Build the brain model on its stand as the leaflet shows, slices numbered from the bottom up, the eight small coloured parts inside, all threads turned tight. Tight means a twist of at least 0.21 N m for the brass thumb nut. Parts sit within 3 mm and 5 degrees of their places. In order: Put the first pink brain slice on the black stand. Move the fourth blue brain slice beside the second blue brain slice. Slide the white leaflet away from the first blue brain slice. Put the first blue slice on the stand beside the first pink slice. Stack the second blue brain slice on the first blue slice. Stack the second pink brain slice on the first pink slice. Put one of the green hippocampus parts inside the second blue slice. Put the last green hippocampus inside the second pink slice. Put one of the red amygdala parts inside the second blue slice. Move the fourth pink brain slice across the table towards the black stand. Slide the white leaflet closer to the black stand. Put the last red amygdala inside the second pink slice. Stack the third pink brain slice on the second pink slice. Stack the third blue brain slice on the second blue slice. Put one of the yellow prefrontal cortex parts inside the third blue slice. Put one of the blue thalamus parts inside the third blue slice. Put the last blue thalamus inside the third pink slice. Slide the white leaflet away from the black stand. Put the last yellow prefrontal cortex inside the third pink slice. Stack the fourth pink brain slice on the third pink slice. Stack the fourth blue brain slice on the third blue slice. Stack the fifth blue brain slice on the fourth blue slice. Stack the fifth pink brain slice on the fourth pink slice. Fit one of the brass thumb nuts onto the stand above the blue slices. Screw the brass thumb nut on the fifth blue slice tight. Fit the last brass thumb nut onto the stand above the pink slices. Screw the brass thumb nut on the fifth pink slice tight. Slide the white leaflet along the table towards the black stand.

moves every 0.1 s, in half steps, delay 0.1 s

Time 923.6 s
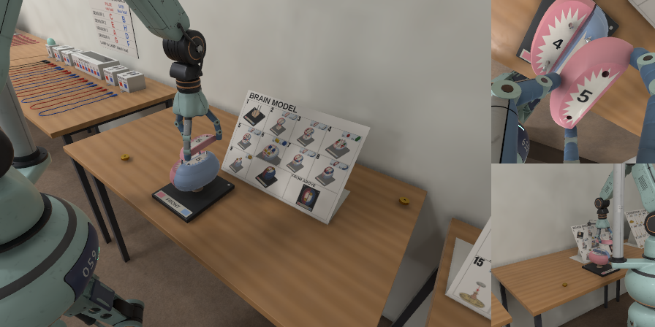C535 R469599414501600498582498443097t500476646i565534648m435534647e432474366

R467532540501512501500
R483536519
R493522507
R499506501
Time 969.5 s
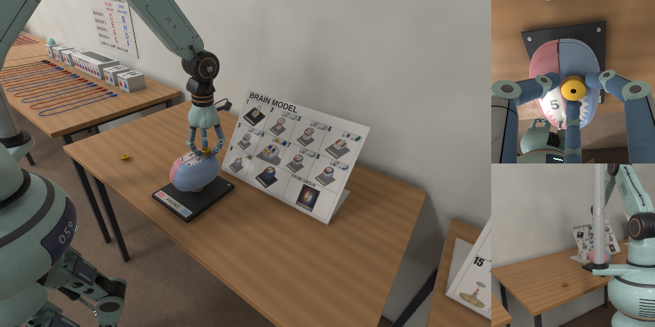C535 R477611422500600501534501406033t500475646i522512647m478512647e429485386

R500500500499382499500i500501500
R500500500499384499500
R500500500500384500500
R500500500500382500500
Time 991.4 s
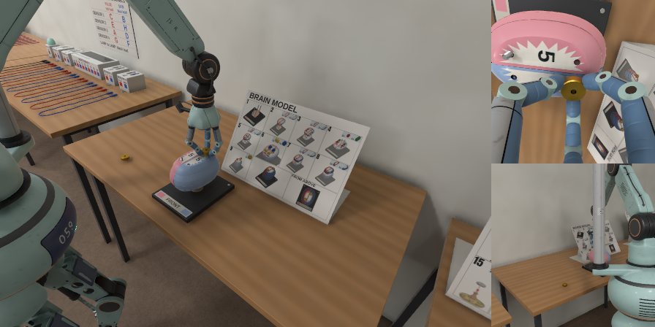C535 R477612422500600501591500541023t500481646i518510646m484510646e429486387

R501498501501566501500
R501498501501566501500
R501498501501566499500
R500498503501568499500
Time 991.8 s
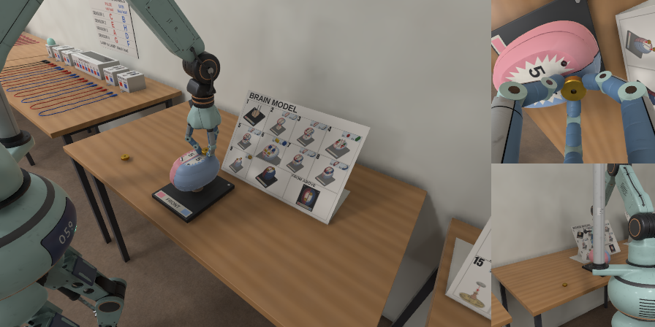C535 R477612422499600501600501493023t500481646i518510646m484510646e429486387

R500498503500568500500
R501498501500566500500
R501498501501566499500m526480480
R501498501503568500500
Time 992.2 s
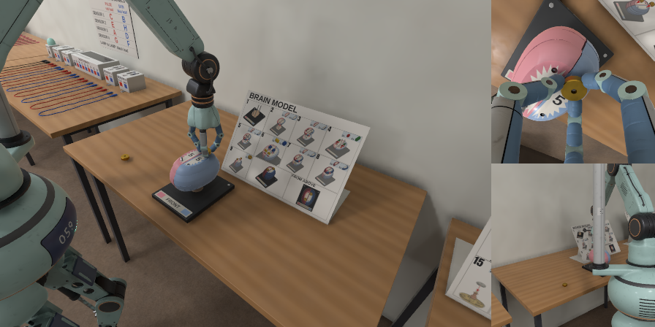C535 R477612422500600500581500441023t500481646i519507646m485513646e429485387

R501498501501568501500i468489480m524476480
R501498501500568500500i467491480m522473480
R501498501500564500500i466493480
R501498501500548500500m521472480
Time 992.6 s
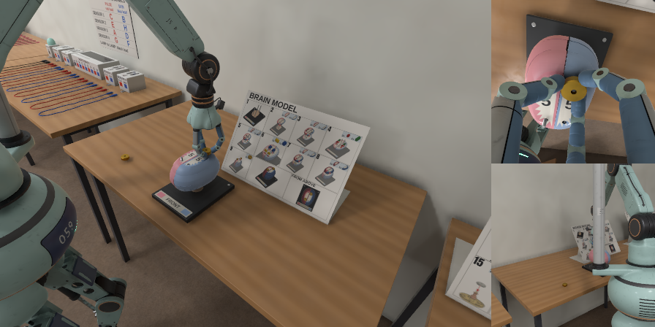C535 R477612422500600501548501412023t500481646i520504646m487515646e429486387

R501498499500532500500t501525486i466494480m521471479
R501498499500524500500t501525486m520470479
R500498500500524500500t501525486i465495480m520469479
R500498500500524500500
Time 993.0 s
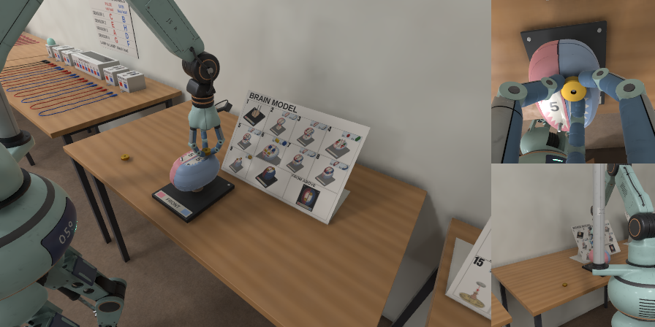C535 R477612422500600501522501402023t500481646i519505646m487515646e429486387

R500498500501522499500t501525486i465496480m519468479
R500500500500494500500
Rt501525486i465497480m519467478
hold
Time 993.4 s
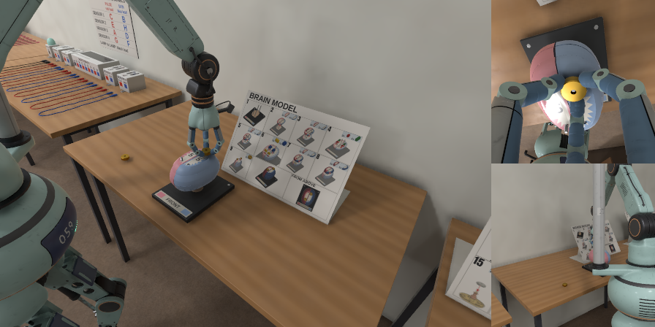C535 R477612422500600501514501401022t500481646i519506646m486514646e429486387

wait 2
Rt501517492i476496488m519479486
R497500500500504500500t500504498i494499498m504494498
Rt500498500i501501500m499501500
R499498499500502500500t500496500i502502500m496501500
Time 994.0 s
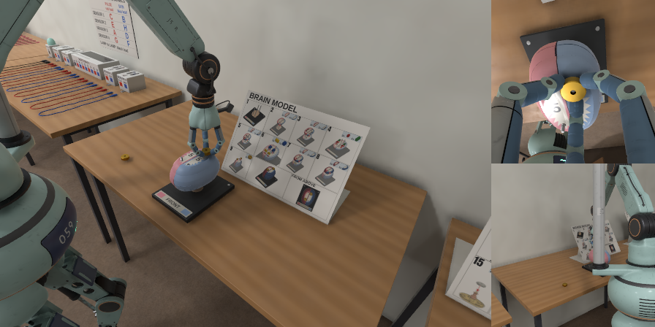C535 R477612422500600501516501401024t500480647i519507646m485514646e429486387

R500488500t500494500i504504500m493502500
R500474500t500493500i504506500m491501500
R500464500t500495500i504506500m494500500
R500464500t500498500i502504500m497499500
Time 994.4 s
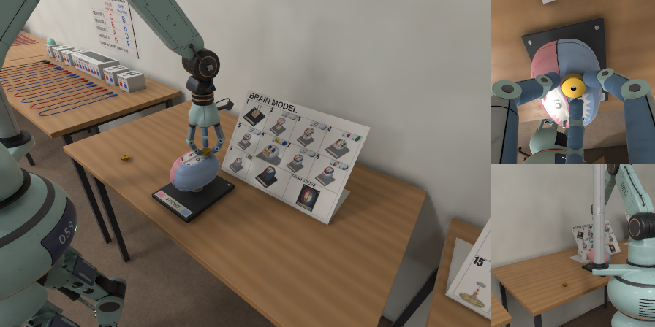C535 R477608422500600501516501401037t500473647i523511646m478516646e427483385

R500478500m499498500
R500492500
hold
hold
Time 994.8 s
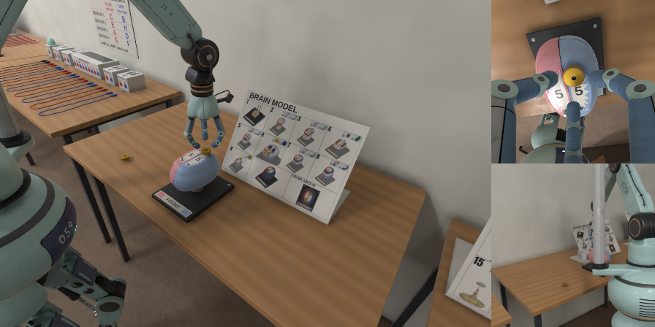C535 R477604422500600501516501401040t500472647i525514646m476514646e425482384

R489492506500492500500t500498500i501501500m498501500
R477484511500482500500
R461490519500464500500
R449500524500448500500
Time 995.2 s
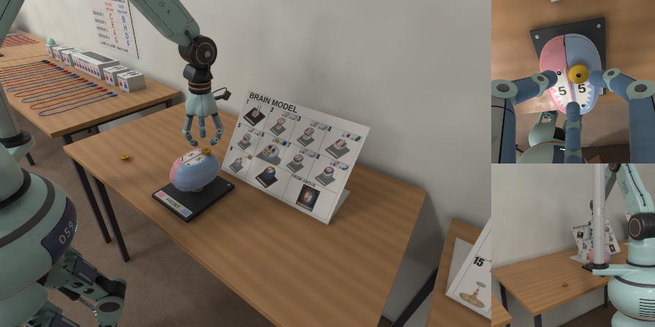C535 R474603423500600501522501402042t500471647i525515646m475515646e423481384

R443508527499436499500
R439512529499428499500
R439516529500426500500
R438518528499424501500
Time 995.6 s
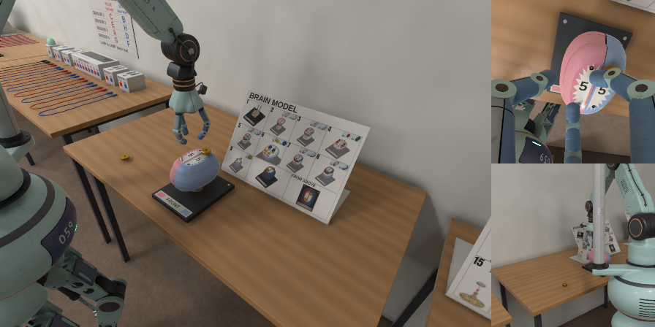C535 R462604429500600500563500422043t500470647i526515646m474515646e418479387

R439518529499424501500
R441518530501424501500
R442520529501424501500
R441520527500424500500
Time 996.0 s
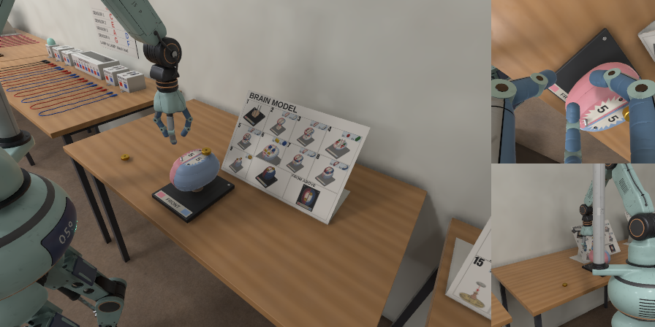C535 R449608435500600500595500469043t500470647i526515646m474515646e414478391

R442520526500426500500
R441522527499424501500
R441522527499424501500
R442522529500424500500
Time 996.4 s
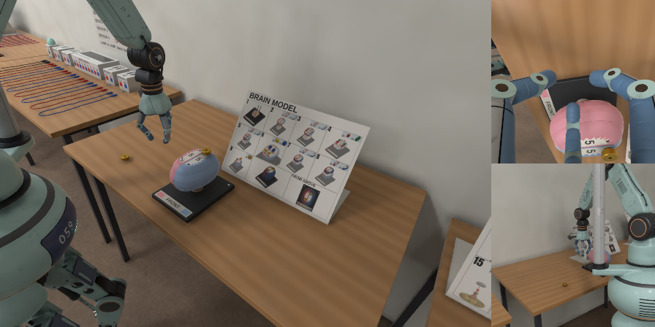C535 R436612440500600499597500526043t500470647i526515646m474515646e411479396

R443522527501426501500
R442524526500426503500
R441526527500424500500
R441526527500426500500
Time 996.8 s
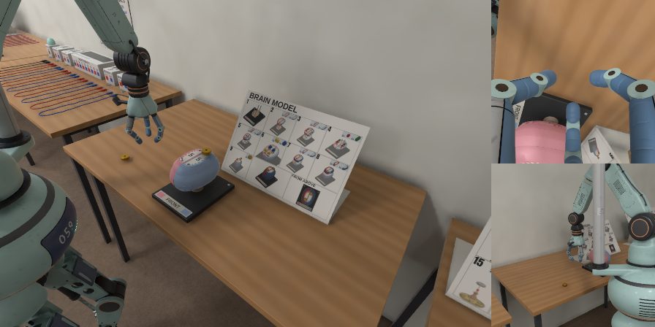C535 R424617446500600499567501574043t500470647i526515646m474515646e407481403

R439526529499424501500
R439526529499426501500
R441530527501428501500
R442532529501432501500
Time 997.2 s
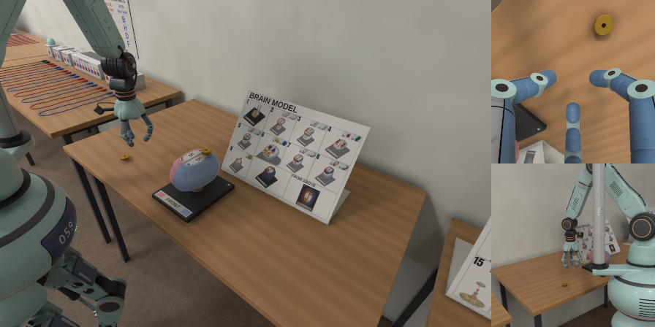C535 R409624453500600498510502599043t500470647i526515646m474515646e400486413

R448532526501442501500
R454532521500454500500
R468532515500470500500
R478530510501484501500
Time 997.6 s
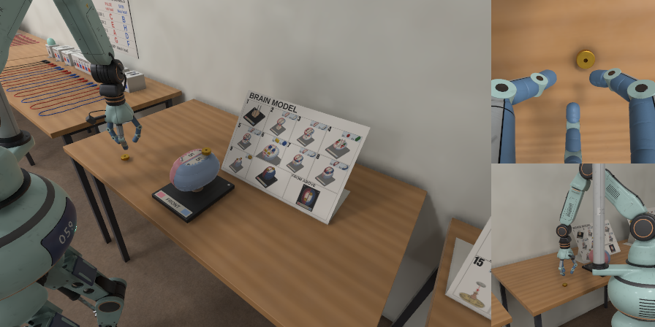C535 R399630458500600499473501596043t500470647i526515646m474515646e396490419

R489520506501494501500
hold
R500500500500500500500
hold
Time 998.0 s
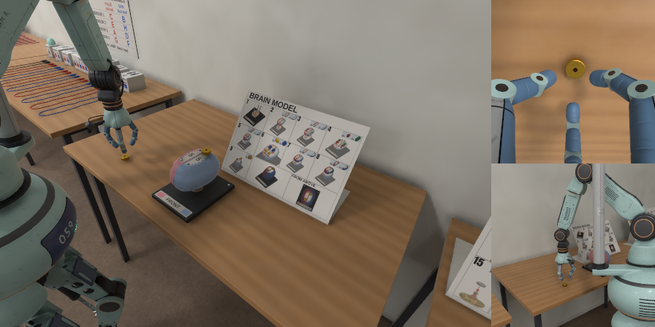C535 R396634459500600499466501594043t500470647i526515646m474515646e395493422

R499504499
R494524497
R490546499
R492552500
R497544500
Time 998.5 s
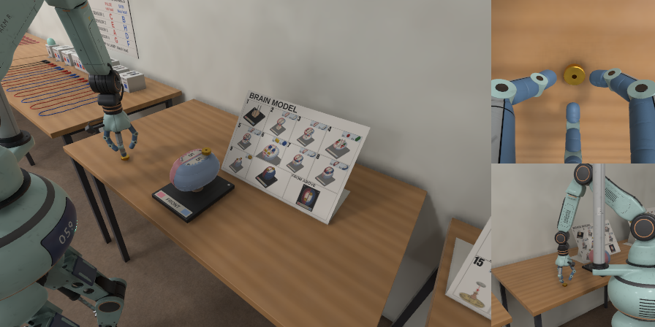C535 R395641459500600499466501594043t500470647i526515646m474515646e395499427

R501524499
R501508499
hold
hold
